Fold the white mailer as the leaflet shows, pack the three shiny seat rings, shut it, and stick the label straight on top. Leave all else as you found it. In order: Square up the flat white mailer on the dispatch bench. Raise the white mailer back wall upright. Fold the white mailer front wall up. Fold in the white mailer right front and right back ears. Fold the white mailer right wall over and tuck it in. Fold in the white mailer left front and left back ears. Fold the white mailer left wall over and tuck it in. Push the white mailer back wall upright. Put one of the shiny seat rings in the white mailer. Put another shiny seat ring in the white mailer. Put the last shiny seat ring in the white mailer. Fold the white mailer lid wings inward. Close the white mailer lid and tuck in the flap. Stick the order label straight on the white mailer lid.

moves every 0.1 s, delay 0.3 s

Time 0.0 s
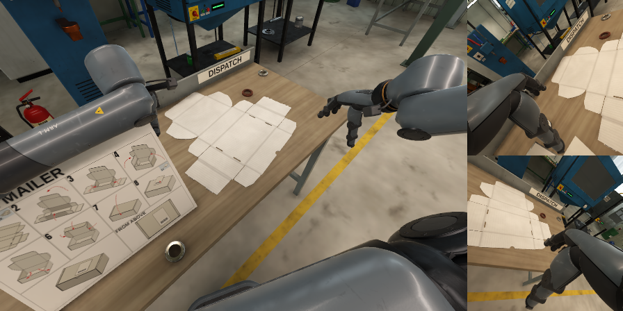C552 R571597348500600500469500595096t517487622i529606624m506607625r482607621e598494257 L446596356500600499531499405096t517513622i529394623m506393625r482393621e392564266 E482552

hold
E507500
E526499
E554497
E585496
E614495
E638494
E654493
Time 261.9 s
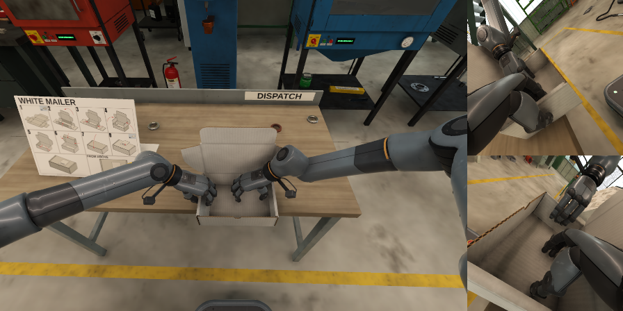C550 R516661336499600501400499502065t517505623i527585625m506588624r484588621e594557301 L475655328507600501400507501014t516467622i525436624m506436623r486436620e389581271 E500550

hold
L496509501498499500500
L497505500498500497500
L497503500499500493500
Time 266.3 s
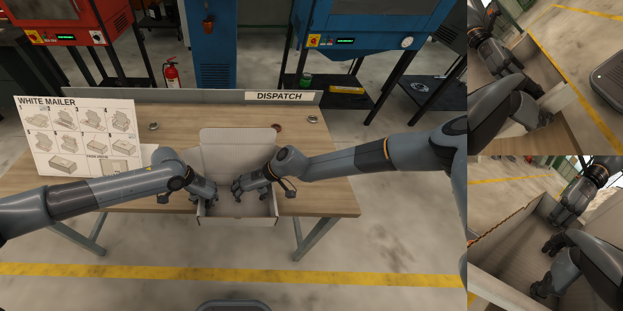C550 R516661336499600500400499501065t517505623i527585625m506588624r484588621e594557301 L475658328485599501401485500011t517467623i525440625m506439624r486439620e393581277 E500550

L498503502t501483495i499508497m500503499r500501500
L498501502t503474490i499513495m500506497r500502499
L499501502500500499500t503473489i499515494m500507497r500503499
L500501502500500497500i499516494m500508497
L501499501500501491500
L500498502499501486500
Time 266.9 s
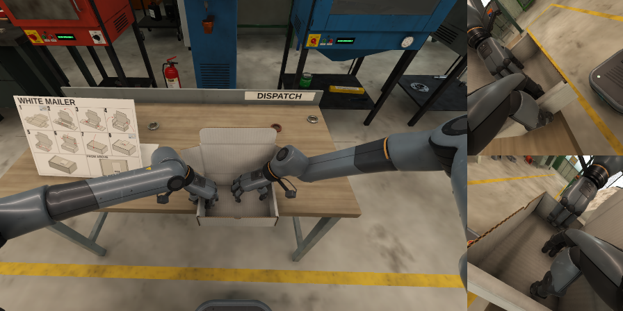C550 R516661335499600500400499501065t517505623i527585625m506588624r484588621e594556301 L474658328484599501401484500009t517465623i525440624m506439624r486439620e393581277 E500550

L499498502499500484500
L499497502500500483500
L499496502500500483500
L500495502500500483500
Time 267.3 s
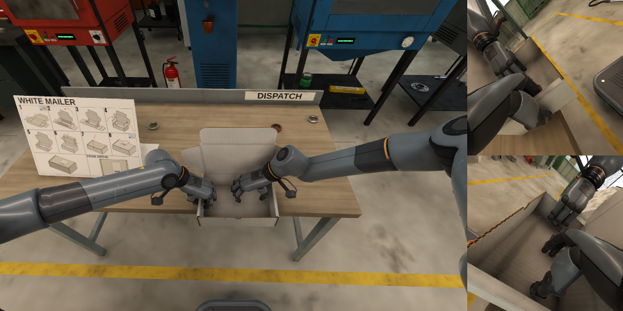C550 R516661335499600500400499501065t517504623i527585625m506588624r484588621e594556301 L474658327496600500400496500004t516462622i525442624m506441624r486441620e391580274 E500550

L500495502500500486500
L500495502500500489500e498503494
L501495502500500493500
hold
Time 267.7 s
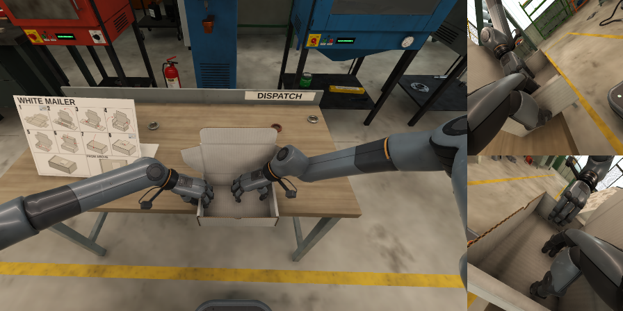C550 R516661335499600500400499501066t517504623i527585625m506588624r484588621e594556300 L474658327520598500402520500004t516462622i524442624m506441624r486440620e388582268 E500550

hold
L503498502500501507500
L504500502500501515500
L505501502500500518500
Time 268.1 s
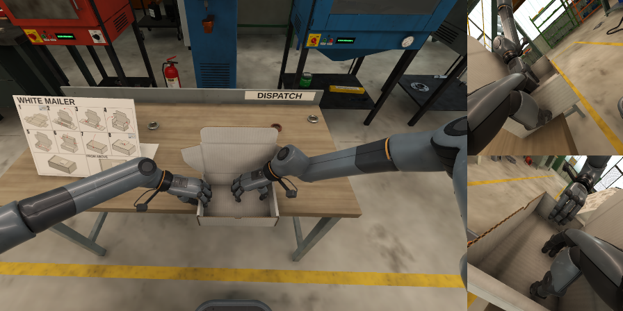C550 R516661335499600500400499501066t517504623i527585625m506587624r484588621e594557300 L474657327529596501404529500004t516462622i524442624m506441624r486439620e388583266 E500550

L505502502500499518500
L505503501500499519500
L505505501500500518500
L503505502500500513500
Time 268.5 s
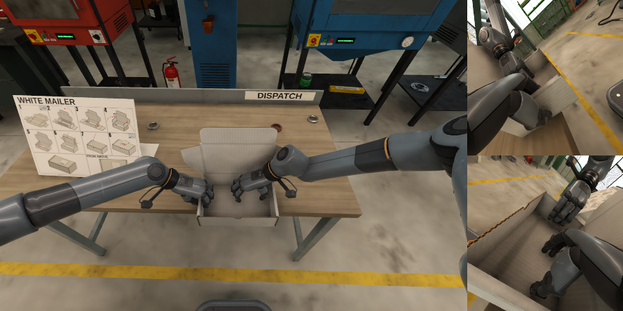C550 R516661335499600500400499501066t517504623i527585625m506588624r484588621e594556301 L474658327512599500401512501004t516462622i524442624m506441624r486440620e389580271 E500550

L502505502499500508500t503482493i499509496m500504498
L501505502499500504500t501494498i500503499m500501500
Lt500499500i500499501m500499501r500499500
L500505502500500501500t500500499i500498501m500498501r500498500
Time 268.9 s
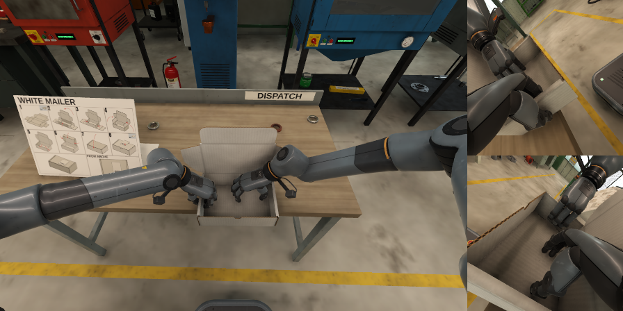C550 R516661336499600500400499501066t517504623i527585625m506588624r484588621e594556301 L474658328489599501401489500004t516463623i524443623m506442623r486441620e392579277 E500550

Lt500500499i500497500m500497500r500497500
Lt500501500i500497500m500497500r500496500
Lt500506500i501493500m500494500r499494501
Lt501513501i501487501m500488501r499489501
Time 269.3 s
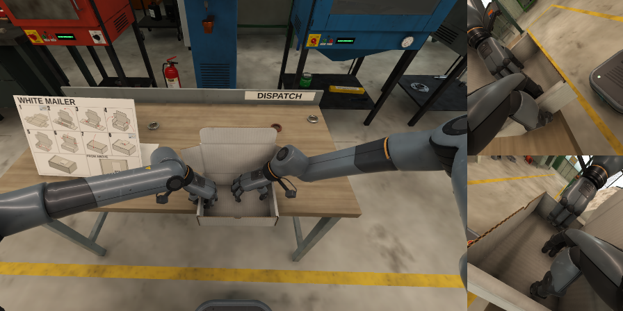C550 R516661336499600500400499501066t517504623i527585625m506588624r484588621e594556301 L474659328485599501401485500007t516466623i524442624m506442623r486441620e393579278 E500550

Lt501513501r499490501
Lt501508501m500492501
Lt500503500
hold
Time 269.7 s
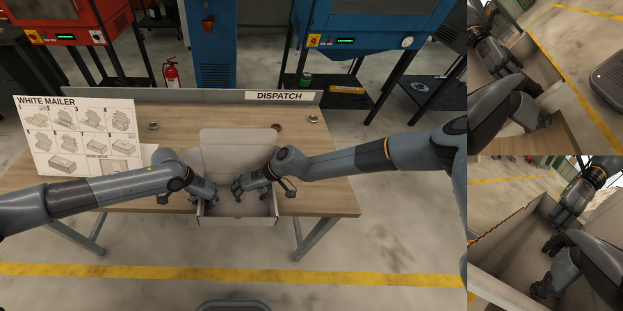C550 R516661335499600500400499501066t517505623i527585625m506588624r484588621e594556301 L474659328485599501401485500025t516474623i525432624m506432624r485431620e393579278 E500550

hold
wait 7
L500498502500500499500
L498482504500500495500
L497465506499500491500
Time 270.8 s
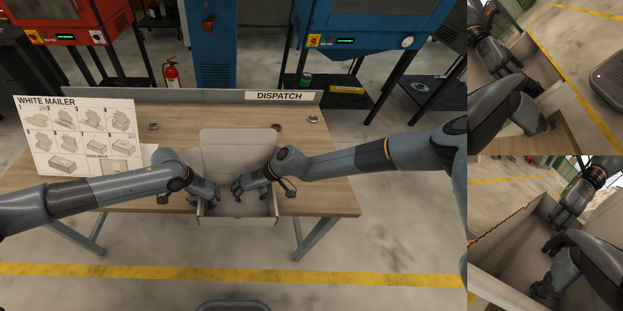C550 R516661335499600500400499501066t517505623i527585625m506588624r484588621e594556301 L474659328485599501401485500035t517479623i526428625m506427625r485427621e393579278 E500550

L494457507499500490500
L491461507500500491500
L486476507
L483493507499500498500e493487495
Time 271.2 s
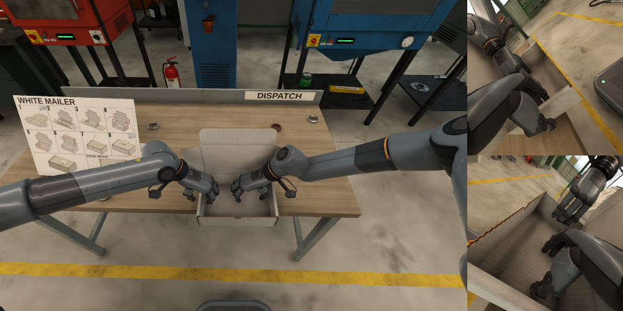C550 R516661335499600500400499501066t517505623i527585625m506588624r484588621e594556301 L474649329494600501400494500035t517479623i526427625m506427625r485427621e390575276 E500550

L488507506e498495499
L495515504e502505500
L499517503
L500515502i500499500
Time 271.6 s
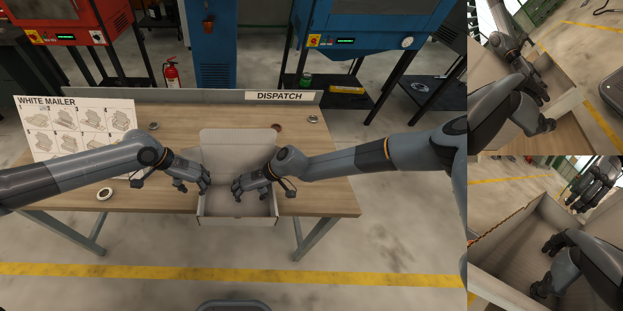C550 R516661335499600500400499501066t517504623i527585625m506588624r484588621e594556301 L468641331501600501400501500035t517479623i526427625m506427625r485427621e385568272 E500550

L498519502
L497521503i500496501
L496521503m500498501
L496519503i501494503m500497502
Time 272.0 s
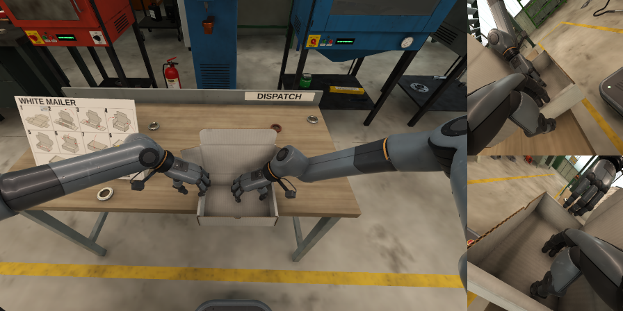C550 R516662336499600501400499502065t517505623i527585625m506588624r484588621e593557302 L468644332502600501400502500033t517479623i526430623m506428624r485427621e385570273 E500550

L495512503i501493503m500496502
L495503502i501492503
L497496502m500496501
L499489502i501494501
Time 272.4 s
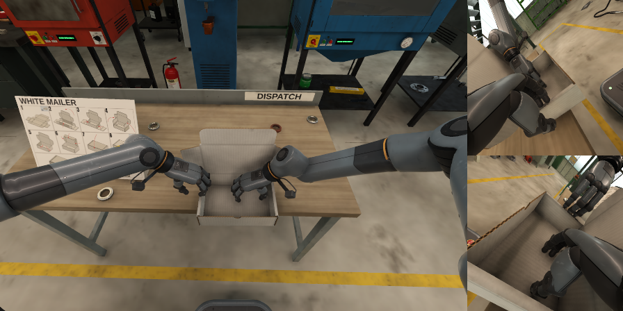C550 R516662336499600501400499502065t517505623i527585625m506588624r484588621e593557302 L469644332503600501400503500033t517479623i526431623m506429624r485427621e385571274 E500550

L501490502i500501500m500501500
L501496502i500503499
Li500504499
hold
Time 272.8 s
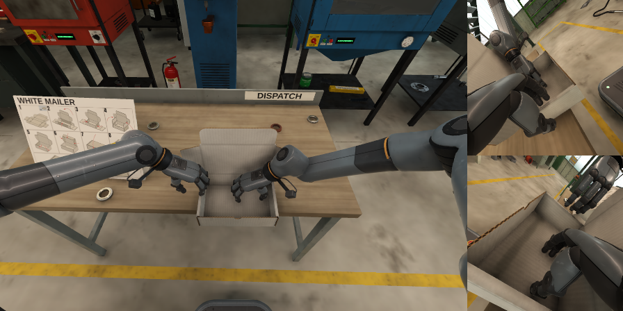C550 R516661335499600500400499501065t517505623i527585625m506588624r484588621e594556301 L468640331501600501400501500039t517479623i526423626m506424625r485427621e385569272 E500550

hold
hold
R502502501507499499500 L497499504500496500500
R501494502514499499500 L494497506500492499500
R499492507517500499500 L493496505500490499500
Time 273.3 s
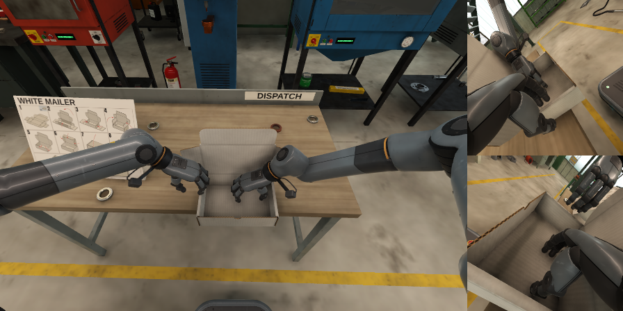C550 R516661335499600500400499501065t517505623i527585625m506588624r484588621e594557301 L468640331500600501400500500037t517480623i526427625m506426625r485427621e384568272 E500550

R498493511516500500500t500499500i500501500 L494495503500490499500
R500497520511499500500 L493495503500490499500
R501500529 L494495504501489498500
R500500535 L494496505501489499500
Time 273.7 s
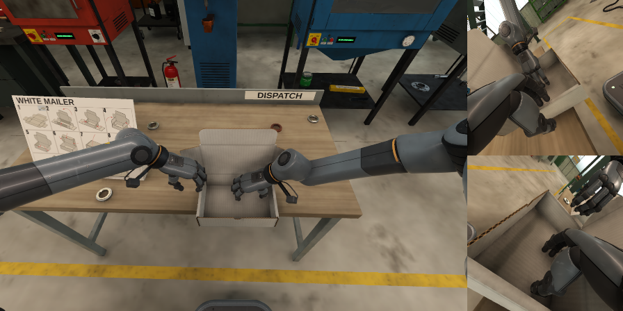C550 R516659336500599516400500501065t517506623i527587625m506588624r484588621e597554298 L466638331501600501400501490037t517480623i526427625m506426625r485427621e383567268 E500550

R500500535 L493497505500490499500
R500500535 L493496504500490499500
R500500534500501500500 L493495503500490499500
R500500533 L493495503501490499500
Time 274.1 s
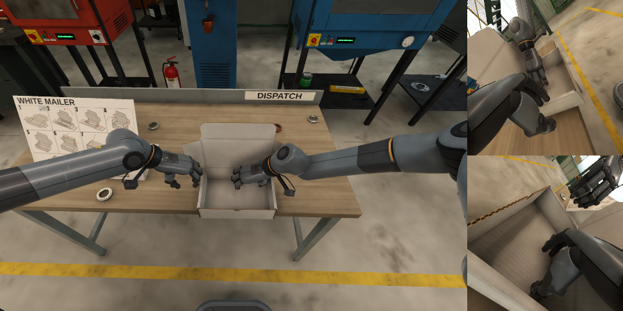C550 R516659348500597525400500500066t516506623i527588625m506588624r484588621e595557299 L463636333503600502403503474037t517480623i526427625m506426625r485427621e381564265 E500550

R500500533 L494495504501490499500
R500500524 L494496504500490499500e496492494
R500499513 L493496504500490499500
R501493499 L494495503500490499500
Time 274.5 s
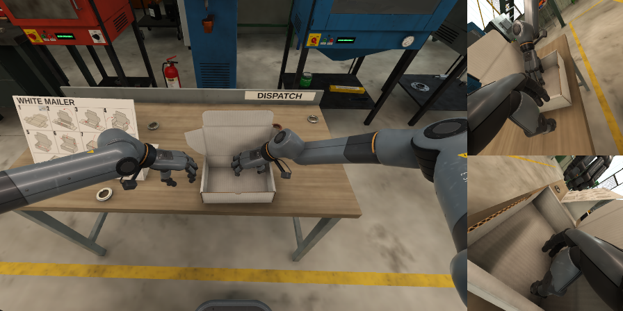C550 R516659363500597525400500500066t516505623i527588625m506588624r484588621e588561302 L460634335504600503408505460037t517480623i526427625m506426625r485427621e379562262 E500550

R500486490500500500500 L494495503501489499500
R500480487498500500500 L494495504501489499500
R500476488496500500500 L494495503500491499500
R500474489496500500500 L496497502500494499500
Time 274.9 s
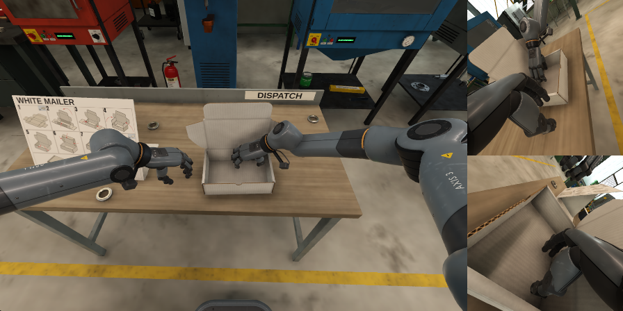C550 R516657369500597525400500500066t516505623i527588625m506588624r484588621e585562303 L458632337505600503415506447037t517480623i526427625m506426625r485427621e378559259 E500550

R500474488495500500500
R501475487494503501500
R502477487494507503500
R503477486494509503500
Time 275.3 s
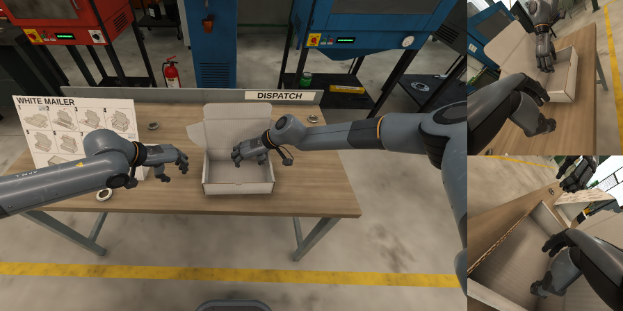C550 R516648364500598521400500501066t517505623i527588625m506588624r484588621e589553303 L455630338506600505423507436037t517480623i526427625m506426625r485427621e377559257 E500550

R503479487495509503500
R501486492497506502500
hold
R500500500
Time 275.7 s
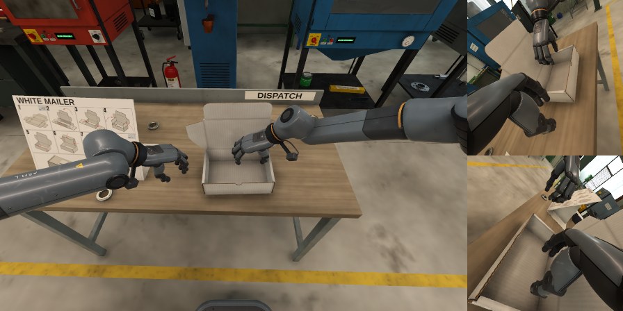C550 R516637358499599513400498509066t517505623i527588625m506588624r484588621e593543301 L455630338506600505424507436037t517480623i526427625m506426625r485427621e377559257 E500550

hold
hold
hold
L500500499
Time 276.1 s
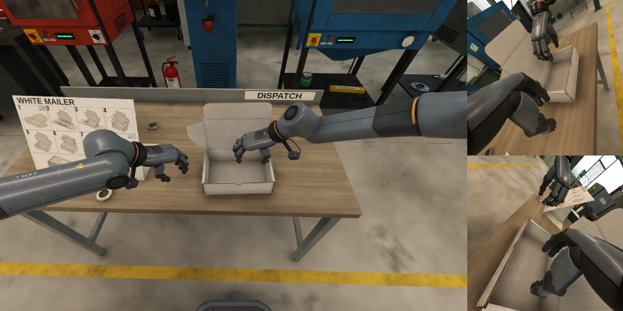C550 R517634356498599510401496515066t517505623i527588625m506588624r484588621e595540299 L455630338506600505424507436037t517480623i526427625m506426625r485427621e377559257 E500550

L500499498
R500500500 L500499498
hold
hold
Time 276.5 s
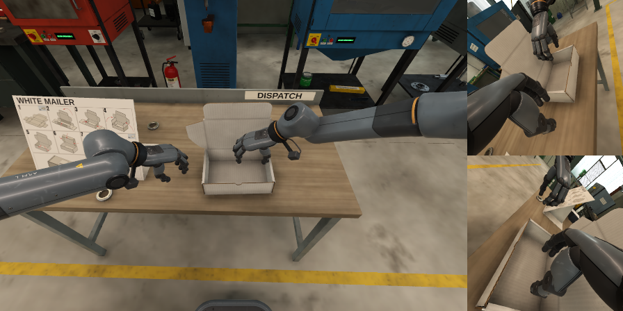C550 R517634356498599510401496514066t517505623i527588625m506588624r484588621e595540299 L455630338506600505424507436037t517480623i526427625m506426625r485427621e376559257 E500550

hold
Lt500501501i500498501m500502499
Lt500509502i501490502m500512492r501506498
Lt500521501i502478501m500525476r502522486
Lt501525499i503476499m500527464r502532465
Lt500524497i502479497m500516464r501525456
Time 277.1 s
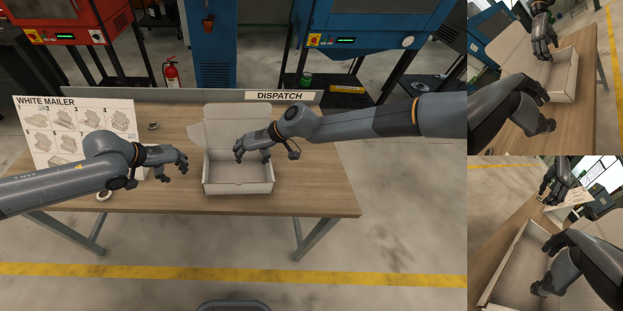C550 R517634355498599510401496514066t517505623i527588625m506588624r484588621e595540299 L455630338506600505424507436037t517480624i526425625m506427624r485427621e376558256 E500550

Lt500516497i501488498m500506474r500512464
Lm500502489r500500482
Lm500501494r500501493
Lt501500500i500501500m500500497r500500495
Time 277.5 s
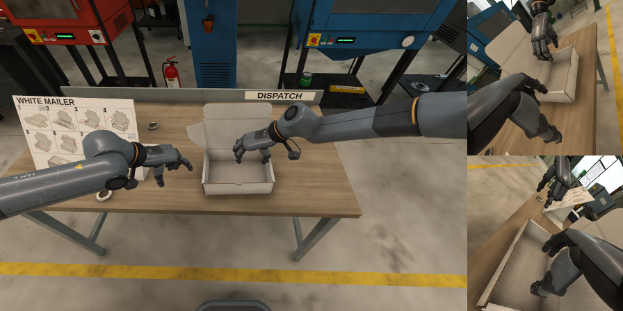C550 R517634356498599510401496514066t517505623i527588625m506588624r484588621e595540299 L455630338506600505424507436060t517504624i528401625m506455589r487458588e376558256 E500550

R504488496499501500500 L493502500500495500500t500494502i499505501
R510469490499504500500 L484504499501488500500t500489502i499510501
R516456487499506500500 L478505498501484500500i499509499
R518454487498506500500 L476505497501482500500t500489499i499507499
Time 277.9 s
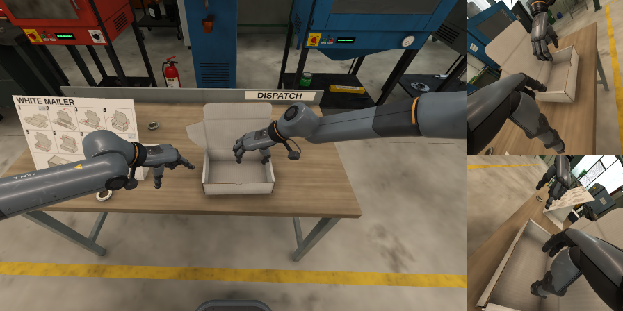C550 R517633355498599510401496514066t517505623i527588625m506588624r484588621e596538298 L455630338506600505424508435068t517512622i529398625m506456576r487460568e376558256 E500550

R523458493498506500500 L476505498502482500500t500490494i500506494
R530465501498506499500 L476506499502482500500t500490491i499510488
R536470508498506500500 L476507500501482500500t500490493i499506496
R539472512498506500500 L477507500501482500500t500490500i499509498m500500497r500500498
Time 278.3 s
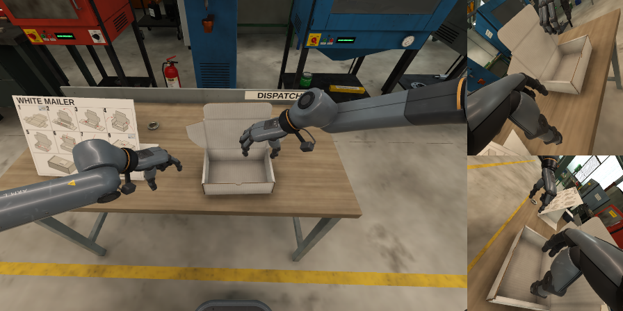C550 R523618351498600509402496522066t517505623i527588625m506588624r484588621e602527292 L447632338505600507439508421051t517501624i528410625m506456575r487460567e375558250 E500550

R542472513498506500500e513496481 L476506500501482500500t500499496i500501496m500500499r500499500
R542473512498506499500e513499482 L476506499501482500500t500498500i500503498
R542473513498507499500 L476507499501481500500t501491498i500508498m500500498r500500498
R541473514498507500500 L476507499501481501500t500501497i500497499m500500501r500500501
